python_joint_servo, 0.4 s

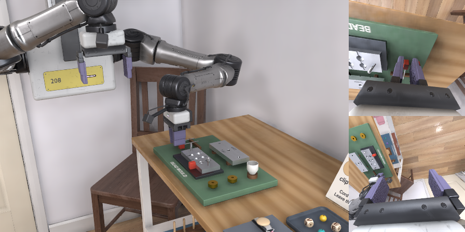R joints 100 2 -72 59 -90 111 -121, 592 24 324, 0 0 -100, 0 -100 0, 94. L joints 65 56 -72 120 76 -94 -28, 439 255 52, 1 0 -100, -100 -1 -1, 18. Torso joints 324. Camera 1488 -138 527, -89 33 -33, 36 93 -5
right.servo_j([1.754, 0.038, -1.254, 1.035, -1.575, 1.941, -2.116])
right.gripper.move(0.094)
left.servo_j([1.133, 0.973, -1.263, 2.097, 1.326, -1.639, -0.482])
left.gripper.move(0.018)
torso.move(0.324)

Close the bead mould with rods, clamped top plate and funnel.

left.servo_j([1.115, 0.971, -1.273, 2.090, 1.306, -1.621, -0.495])
